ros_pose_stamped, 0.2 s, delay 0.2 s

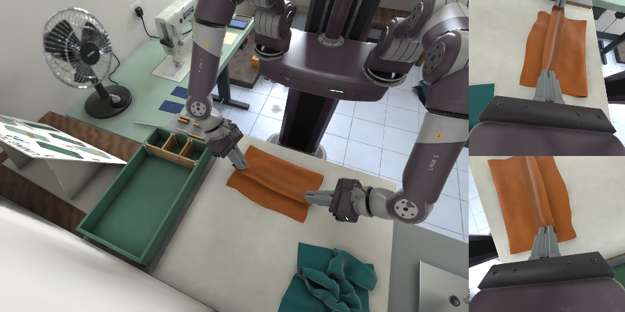R 483 -131 54, 11 55 -83, 98 -22 -1, 3. L 511 90 55, -6 -75 -66, -100 8 1, 2. Base. Camera 814 15 657, -49 -25 -84, -39 92 -4
right_pose: {position: {x: 0.4833, y: -0.1309, z: 0.0541}, orientation: {x: -0.748, y: -0.596, z: -0.226, w: 0.187}}
right_gripper: {position: 0.0026}
left_pose: {position: {x: 0.5112, y: 0.0901, z: 0.0549}, orientation: {x: 0.620, y: -0.668, z: 0.278, w: 0.305}}
left_gripper: {position: 0.0021}
base: {forward: 0.0000, left: 0.0000, turn_left: 0.000}

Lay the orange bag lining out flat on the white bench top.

right_pose: {position: {x: 0.4888, y: -0.1317, z: 0.0425}, orientation: {x: -0.753, y: -0.591, z: -0.226, w: 0.179}}
right_gripper: {position: 0.0050}
left_pose: {position: {x: 0.5162, y: 0.0900, z: 0.0420}, orientation: {x: 0.616, y: -0.671, z: 0.279, w: 0.304}}
left_gripper: {position: 0.0014}
